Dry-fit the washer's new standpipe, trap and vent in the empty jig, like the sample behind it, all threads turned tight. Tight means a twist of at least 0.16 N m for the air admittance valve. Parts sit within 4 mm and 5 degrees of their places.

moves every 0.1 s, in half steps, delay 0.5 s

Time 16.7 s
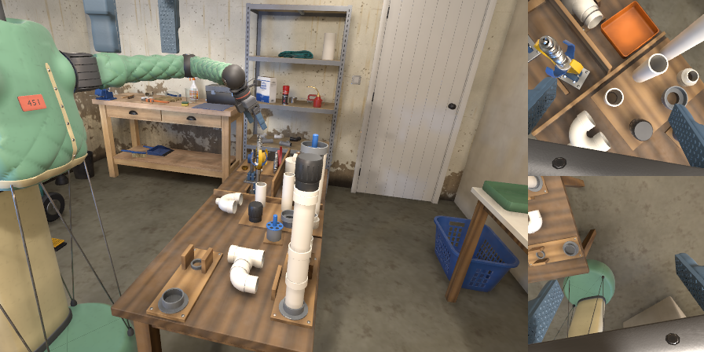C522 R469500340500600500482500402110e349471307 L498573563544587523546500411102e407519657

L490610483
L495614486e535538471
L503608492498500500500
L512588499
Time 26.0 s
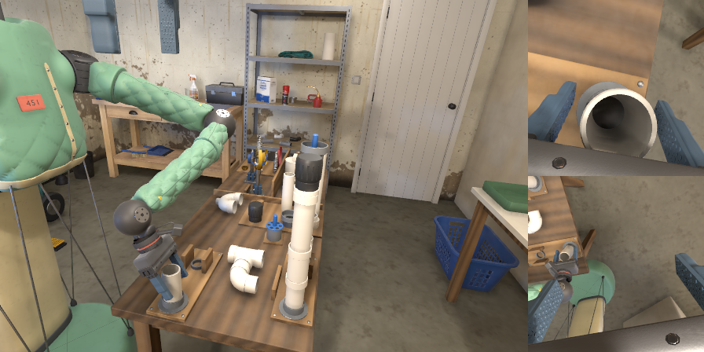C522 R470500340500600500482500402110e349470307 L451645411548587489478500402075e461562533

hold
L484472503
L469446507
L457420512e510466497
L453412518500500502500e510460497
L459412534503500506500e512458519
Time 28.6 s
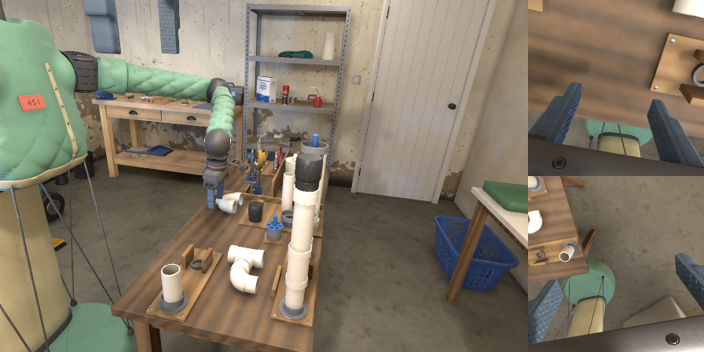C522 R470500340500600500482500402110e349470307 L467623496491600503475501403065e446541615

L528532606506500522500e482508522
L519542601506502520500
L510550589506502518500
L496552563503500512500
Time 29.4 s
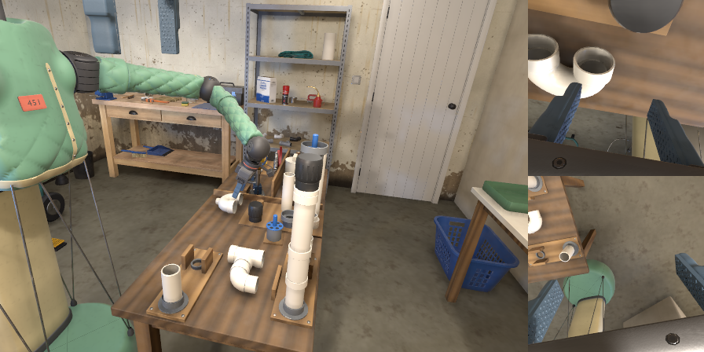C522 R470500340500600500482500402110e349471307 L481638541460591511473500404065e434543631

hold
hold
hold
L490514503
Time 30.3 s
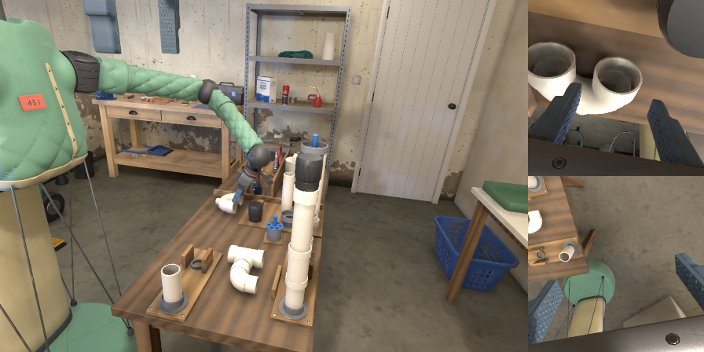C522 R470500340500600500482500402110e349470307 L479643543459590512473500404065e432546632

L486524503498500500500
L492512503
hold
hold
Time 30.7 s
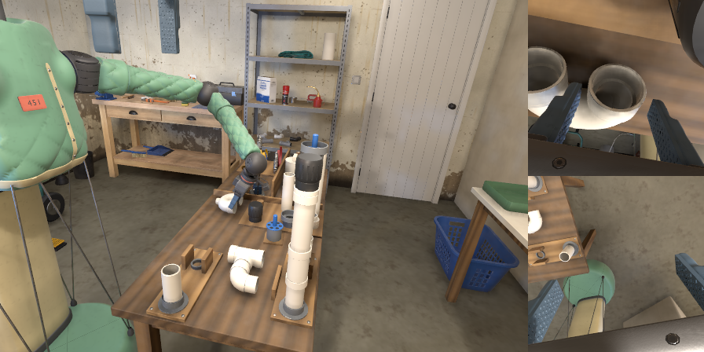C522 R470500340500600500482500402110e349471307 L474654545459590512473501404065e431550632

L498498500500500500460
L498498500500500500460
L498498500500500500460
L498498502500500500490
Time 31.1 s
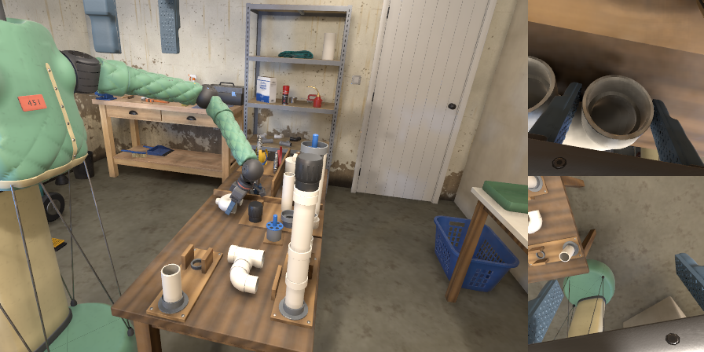C522 R470500340500600500482500402110e349470307 L472659545459590511473500404065e431552633

L498498502500500500490
L498498502500500500490
hold
hold
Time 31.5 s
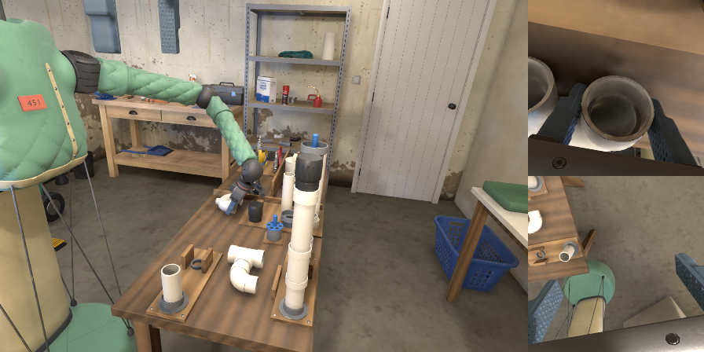C522 R470500340500600500482500402110e349470307 L472659545459590511473500404057e431552633

hold
L498498500
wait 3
L498470500500500498500
L497440494499500494500
L498416474496500482500e497466512
L494408452493498470500e497462512
L491408428491498463500
L488420417491498463500
L489428405490500461500
L489436401490500461500e531492467
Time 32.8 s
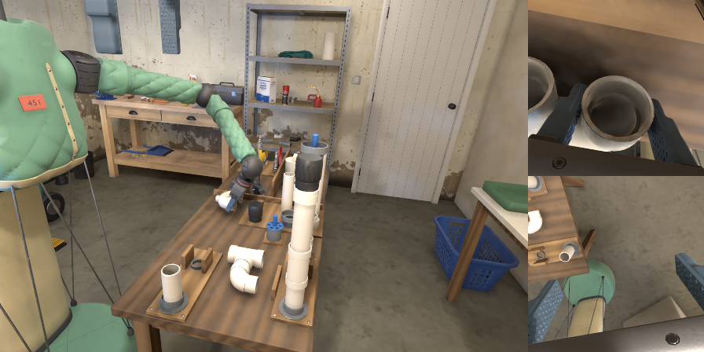C522 R470500340500600500482500402110e349470307 L472652544462592511473500404057e429547636

L487442399490498461500e537496460
L486444397491498463500e544500450
L484446393490500461500e549504441
L484450395490500461500e550510435
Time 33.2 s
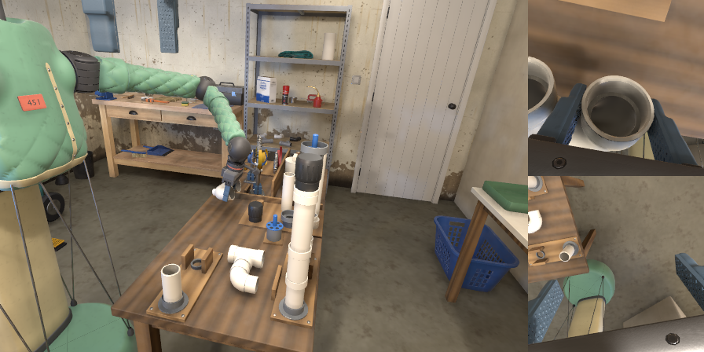C522 R469500340500600500482500402110e349470307 L470632526491600503474501403057e429542637

L482456393490498461500e553518427
L482458391490498461500e558518412
L484464391490500461500e557522402
L484468391490500461500e554528393
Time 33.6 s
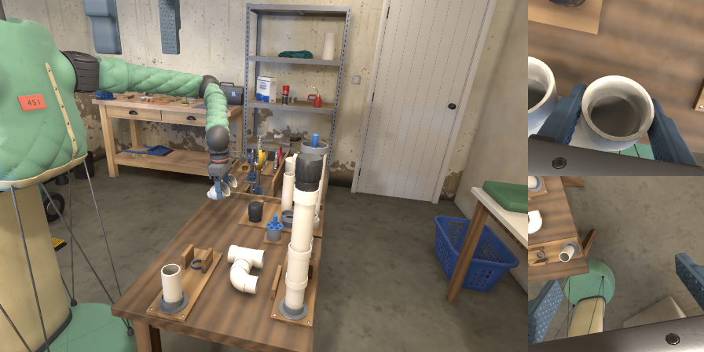C522 R470500340500600500482500402110e349470307 L468622507515599498475501403057e437541628

L482476389490500461500e551536383
L482484387490498461500e548540371
L482502389490498461500e540548368
L480518391490500459500e530554367
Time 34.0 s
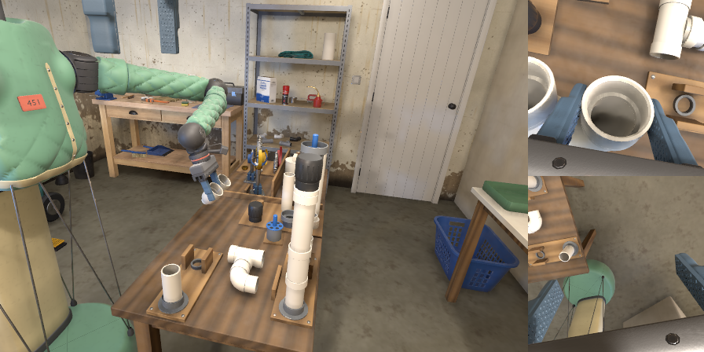C522 R470500340500600500482500402110e349470307 L465613484543590491477502403057e448544611

L482544409490500461500e515562382
L485562429491500465500e503566401
L492568459494500474500e494560434
L497558484497500488500e493538467
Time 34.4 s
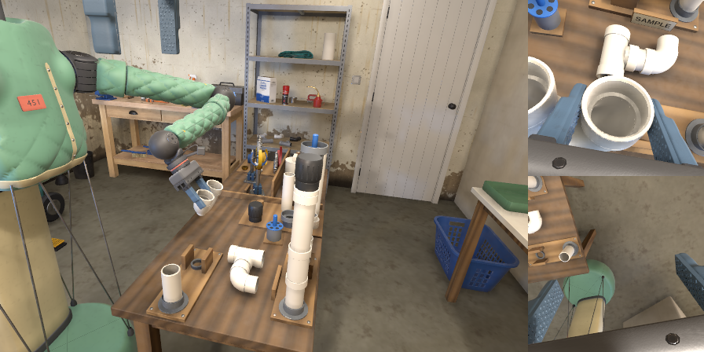C522 R470500340500600500482500402110e349470307 L462610460566574486478501403057e458552585

L498536500500500496500e495520486
hold
hold
hold
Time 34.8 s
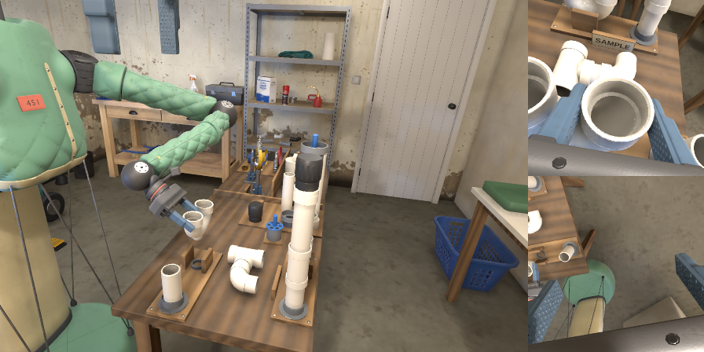C522 R470500340500600500482500402110e349470307 L458620442583553481478500402057e459564565

L498510502
L498524502502498498500
L496530502
L496530502e495516492
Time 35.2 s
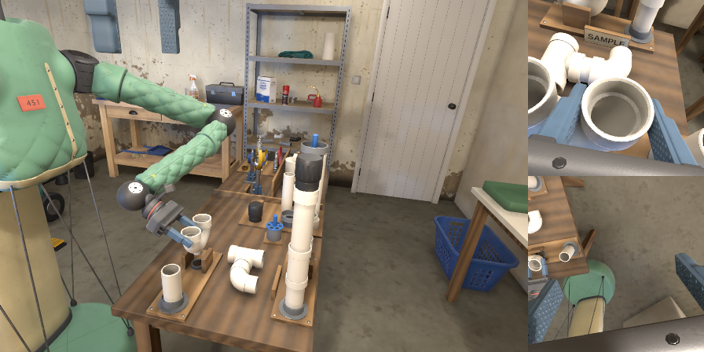C522 R469500340500600500482500402110e349470307 L458626441584550481478500402057e459567563

L498532504e495514494
L498532502e495516494
L498530502e493520495
L498520502e496512496
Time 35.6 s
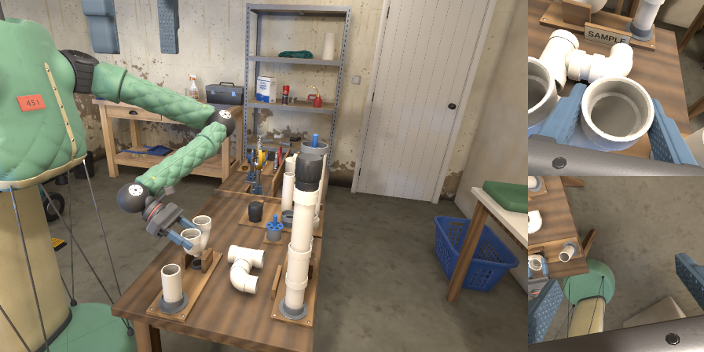C522 R469500340500600500482500402110e349470307 L458630440585550482479501402057e458570562

L498510502e498506496
Le500502496
hold
hold
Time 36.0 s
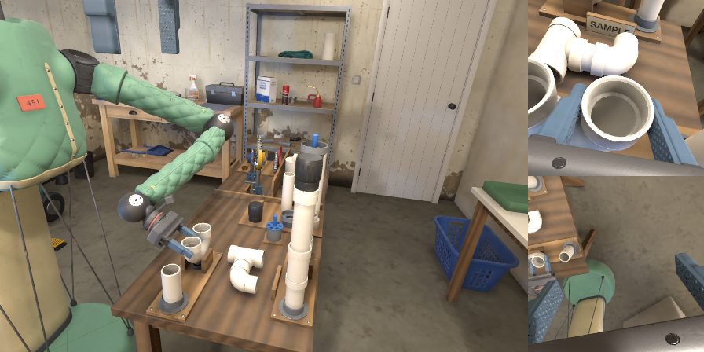C522 R469500340500600500482500402110e349470307 L458637441585550482479501402057e456573562

L498498502498500500510
L498498502498500500509
hold
hold
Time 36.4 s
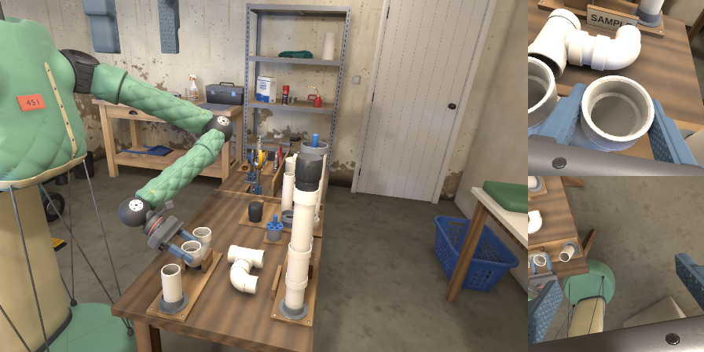C522 R469500340500600500482500402110e349470307 L458639441585549482479501402057e456574561

hold
hold
hold
L498470502
L500442502500498502500e512472501
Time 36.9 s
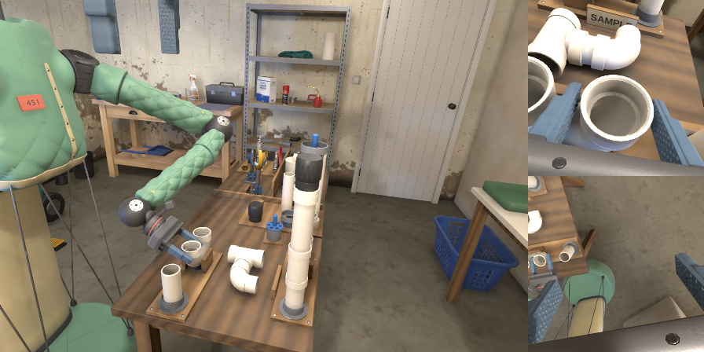C522 R470500340500600500482500402110e349470307 L458639441585549482479501402066e456574562

L500424504500492504500e514468497
L503422506501484506500e511476491
L507434505499476510500e505492486
L513450507497468514500e500506480
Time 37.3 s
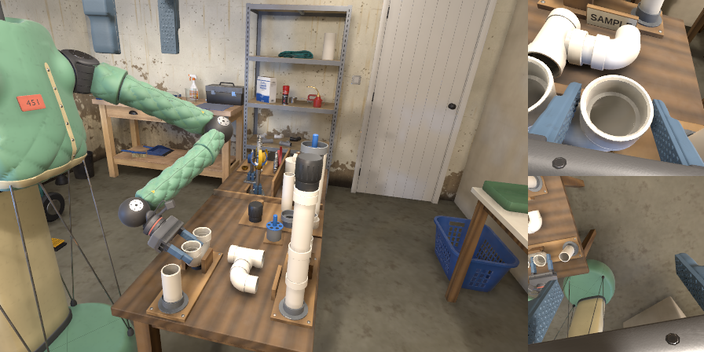C522 R470500340500600500482500402110e349470307 L458639441585550482479501402066e456573562

L519462508496464516500e496518478
L525470508495464514500e496518478
L531476509495464514500e494522480
L535480509495464514500e494520480
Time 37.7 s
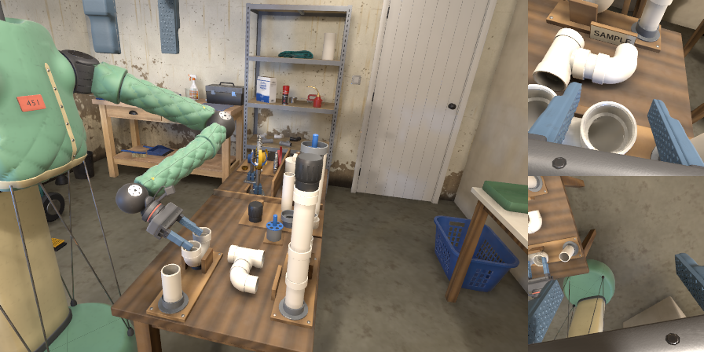C522 R469500340500600500482500402110e349470307 L459624441584553488486500401066e458568561

L535490507493464513500e492526481
L537494505491466511510e492524479
L537500505491466513500e490528481
L537504507491464513500e492522479
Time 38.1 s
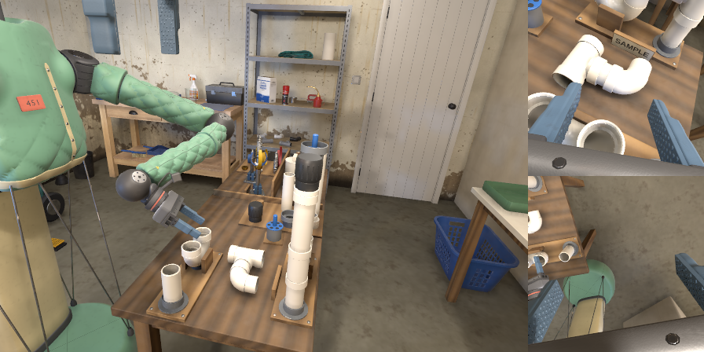C522 R470500340500600500482500402110e349470307 L463617442578562507512497401066e458572557

L537510505489464511500e498508478
L535514505489466509500e502498480
L535516505489466509500e500504480
L530520503487466509500e496512480
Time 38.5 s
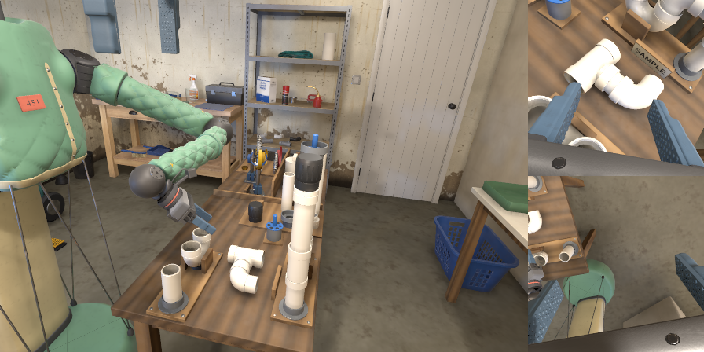C522 R470500340500600500482500402110e349470307 L471616443568570523537495407074e456577554

L530524503487464509500e498506480
L528524503487466507500e502496482
L526526504484466505500e504490484
L522530502484466505500e503496486
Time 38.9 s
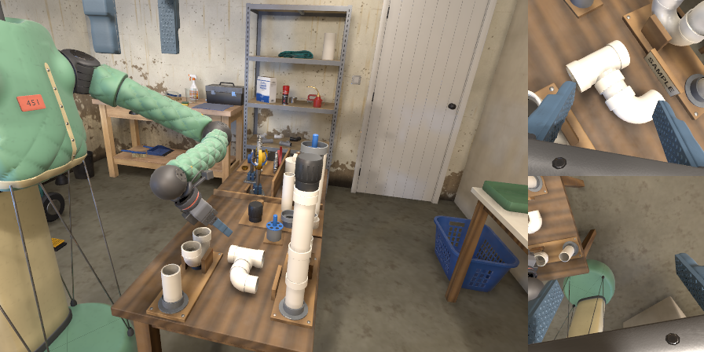C522 R470500340500600500482500402110e349470307 L479619444554577533559492420076e455578552

L520532502484464505500e497510484
L516536503484466505500e489528485
L514538501484466503500
L510538501486468501500
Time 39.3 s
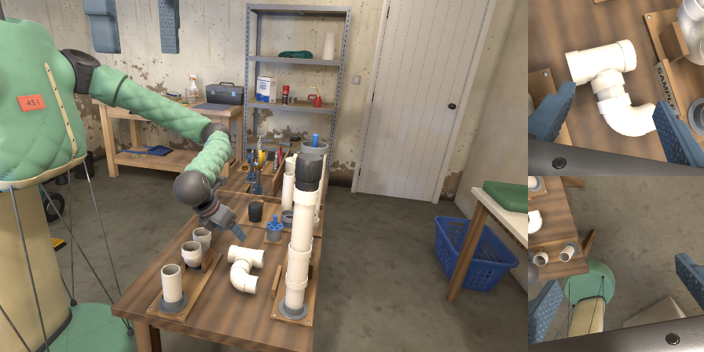C522 R470500340500600500482500402110e349470307 L486624444540583538578490439076e456578550

L504538500488476499500
L500534500492484499500
L498522502
L500506502
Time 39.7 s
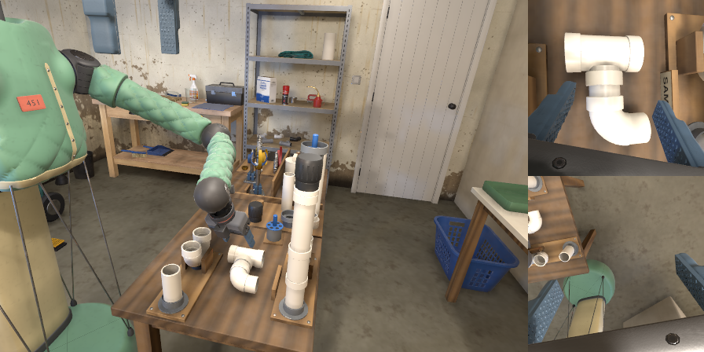C522 R470500340500600500482500402110e349470307 L490632444527589537592488462076e454582549

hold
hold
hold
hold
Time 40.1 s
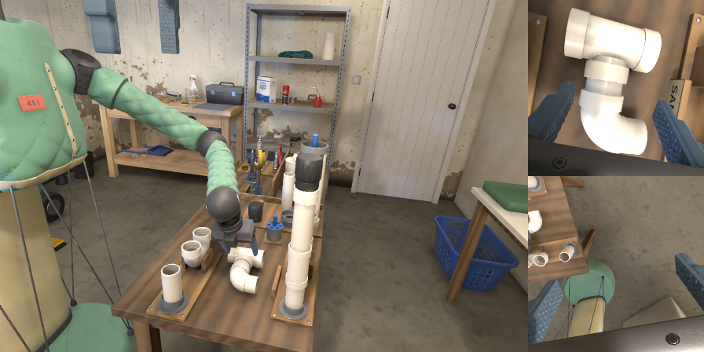C522 R470500340500600500482500402110e349470307 L491640444521592534597486479076e451588548

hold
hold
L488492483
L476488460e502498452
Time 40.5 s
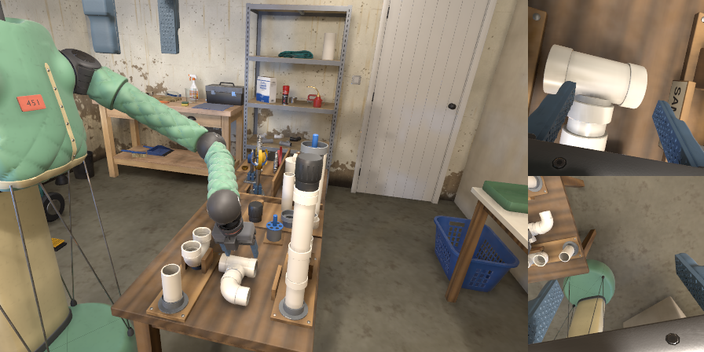C522 R470500340500600500482500402110e349470307 L492641444521592534597486478076e450588548

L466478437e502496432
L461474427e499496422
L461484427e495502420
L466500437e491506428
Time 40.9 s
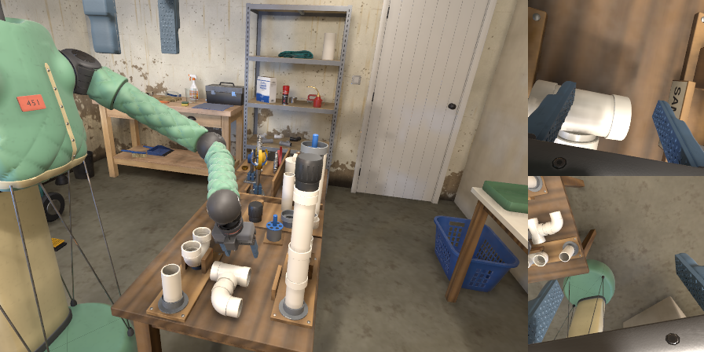C522 R470500340500600500482500402110e349470307 L492641444521592534597486478076e450588547

L476516458498500500500e489510447
L488524481
L496518496
hold
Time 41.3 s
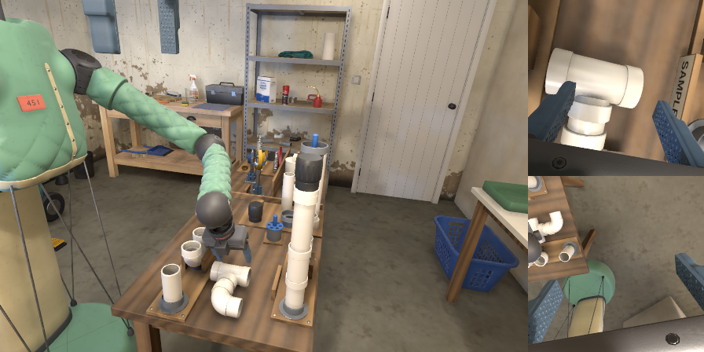C522 R469500340500600500482500402110e349470307 L484637428521592534597486478076e450588534

L498496502
hold
L498500502
L498516502
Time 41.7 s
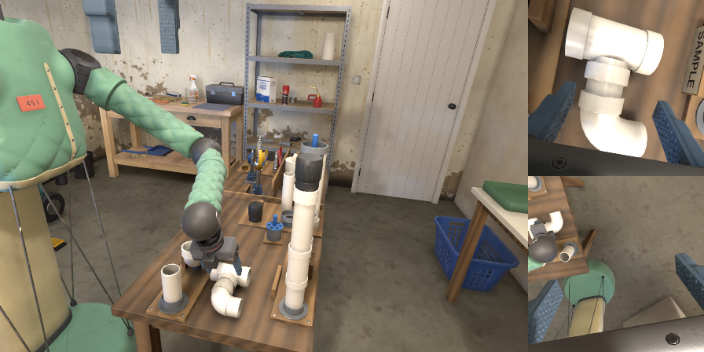C522 R470500340500600500482500402110e349470307 L481641422521592534597486478076e448590529

L496536502
L496552502
L498556502e488518483
L498550502e490512483
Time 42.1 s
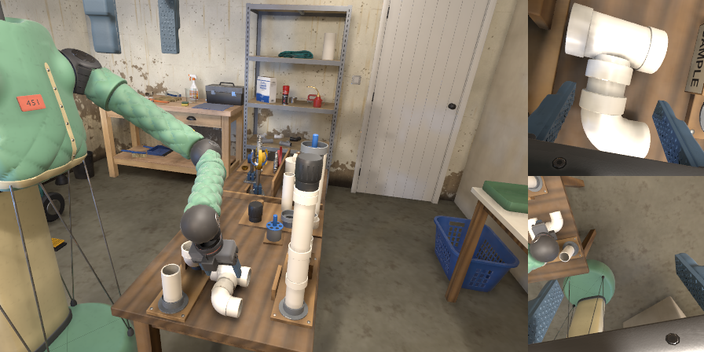C522 R469500340500600500482500402110e349470307 L481641422521592534597486478076e448590529

L498540500
L498524500
L498510502
L498500502
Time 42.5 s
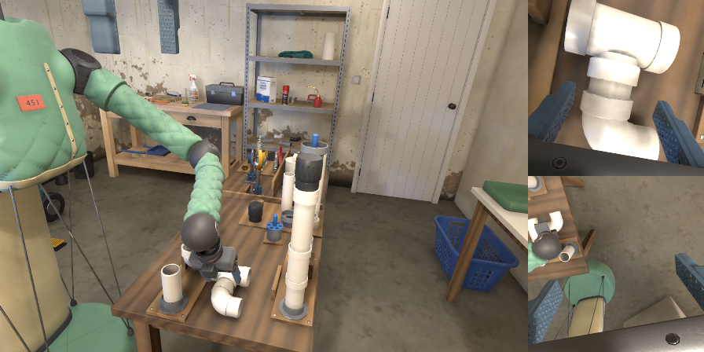C522 R470500340500600500482500402110e349470307 L480650422521592534597486478076e446594528

L498498502
L498498502500500500460
L498498502500500500460
L498496502500500500460
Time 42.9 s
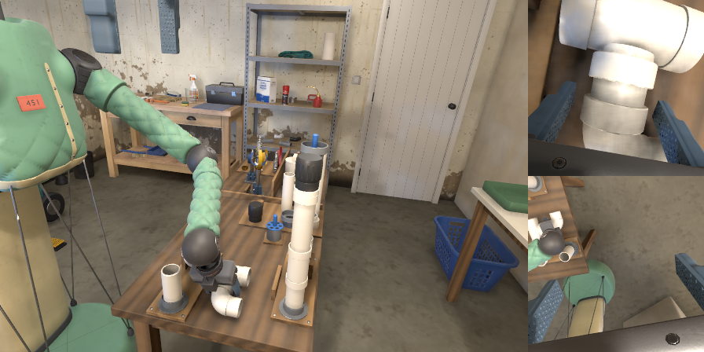C522 R470500340500600500482500402110e349470307 L481658422521592534597486478076e445596528

L498496502500500500460
L498496502500500500490
L498496502500500500490
L498496502500500500490
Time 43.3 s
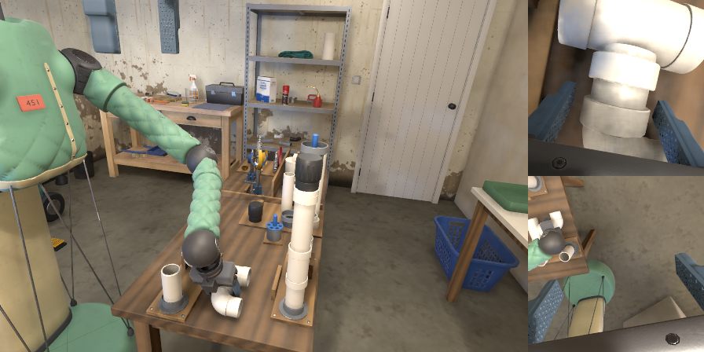C522 R470500340500600500482500402110e349470307 L480658422521592534597486478058e445596528

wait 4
L500472500502504500500
L500448500508508497500
L504440502516516497500
L504448504524524494500e523452464
L504454502528526493500e522448460
L504456502528528493500e520450460
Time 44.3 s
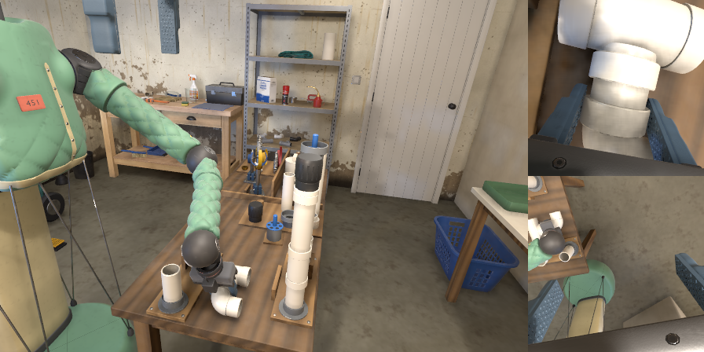C522 R470500340500600500482500402110e349470307 L481657422521592534596487477056e445595528

L506456501528528495500
L506454501528528493500
L504456500528528493500e522428460
L504456500528528493500e530398453
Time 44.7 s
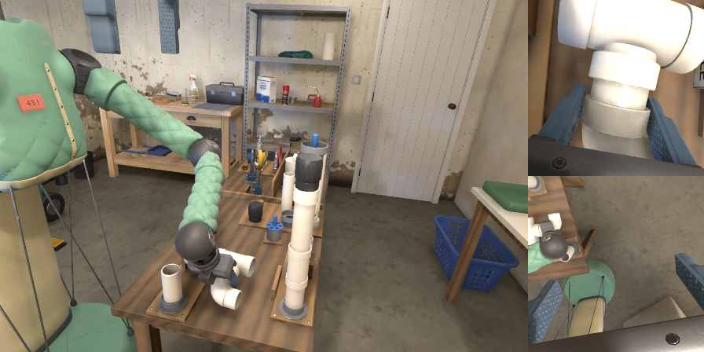C522 R469500340500600500482500402110e349470307 L482646422530585543591487461056e450586524

L506452499528528493500e529382447
L502454500528528495500e521386444
L502456500528526495500e513386441
L502454498528528495500e506382433
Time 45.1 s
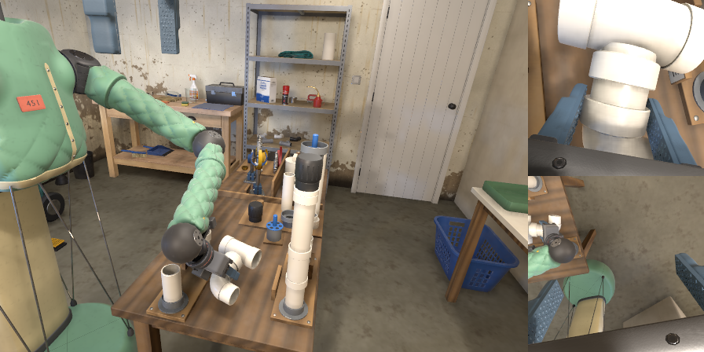C522 R470500340500600500482500402110e349470307 L483638422544574552581493441056e454575518

L502454500526526494500e498396440
L500452500528528493500e494422452
L498454500528528493500e490444459
L496456500528528495500
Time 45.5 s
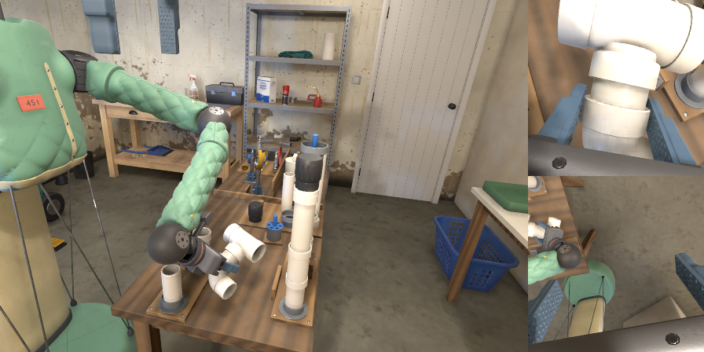C522 R470500340500600500482500402110e349470307 L484630421558560555567504426056e460549509

L494458499526526496500
L494458499528526493500
L492456501528528493500
L490456501528528493500
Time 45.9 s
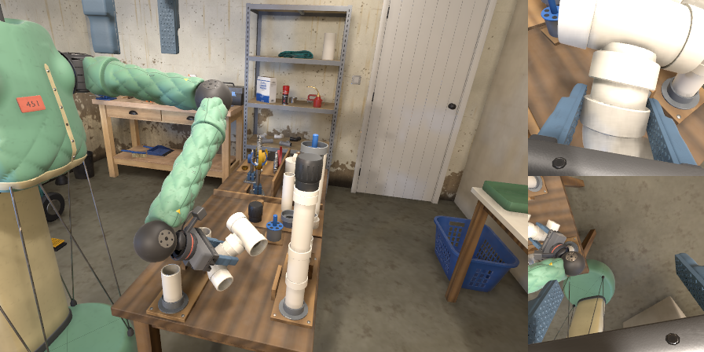C522 R470500340500600500482500402110e349469307 L485621421571547552551517416056e460530501

L488458503528528493500e485448469
L484462503528528493500e485454473
L482462504528528493500e491466487
L480464506528528493500
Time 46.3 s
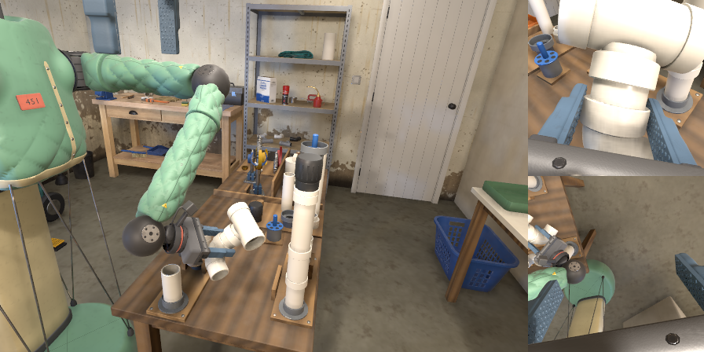C522 R470500340500600500482500402110e349469307 L484613420583534545534533412056e458519497

L479468508528526493500
L474470506528528493500
L473474509526528494500
L471476511526526494500e479454474
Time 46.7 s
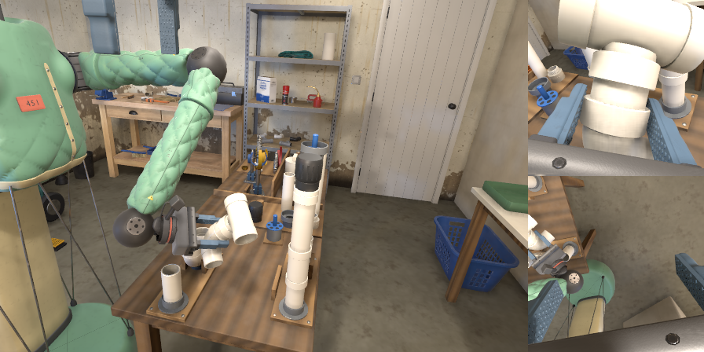C522 R469500340500600500482500402110e349470307 L481605420592522532518549415056e456508494

L469480511528526493500e484464481
L469484511528528493500e498488502
L471490513526528494500e505498514
L469492515528528493500e512506523
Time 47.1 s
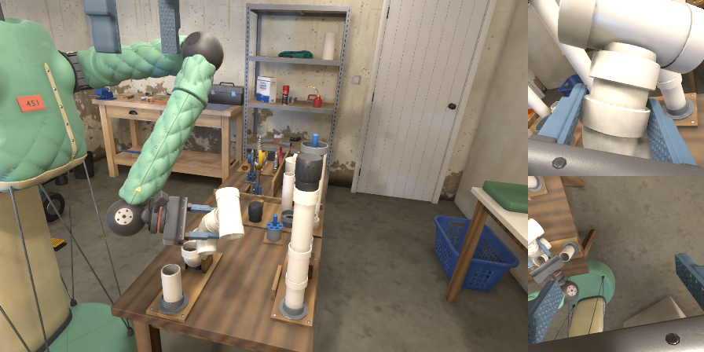C522 R470500340500600500482500402110e349470307 L477600422598513516504565424056e453497491

L467498513528526493500e519518530
L467502513528528493500e522526538
L467506511526528494500e522528540
L467510511526528494500e522528542
